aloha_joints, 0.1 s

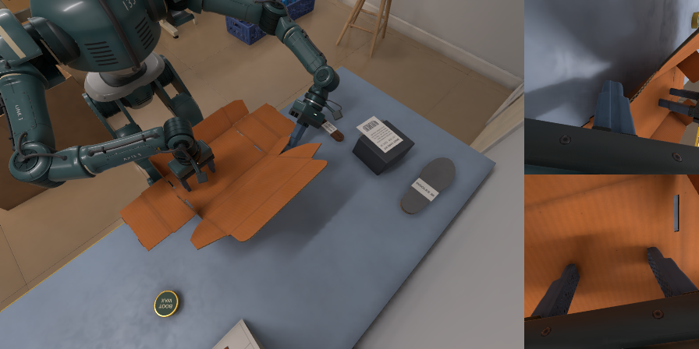R joints 76 21 -81 89 77 -93 64, 478 -57 795, 1 0 -100, 4 -100 0, 80. L joints 66 47 -68 65 123 -66 -8, 584 223 815, 17 -76 -62, -26 -65 72, 0. Torso joints 282. Base. Camera 874 -157 1476, -36 31 -88, 67 74 -1
[1.144, 0.822, -1.195, 1.139, 2.145, -1.149, -0.136, 0.00, 1.330, 0.371, -1.420, 1.548, 1.336, -1.622, 1.112, 0.73, 0.282, 0.000, 0.000, 0.000]

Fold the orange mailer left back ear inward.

[1.109, 0.915, -1.172, 1.340, 2.101, -1.058, -0.180, 0.00, 1.308, 0.367, -1.440, 1.534, 1.314, -1.598, 1.107, 0.73, 0.281, 0.000, 0.000, 0.000]
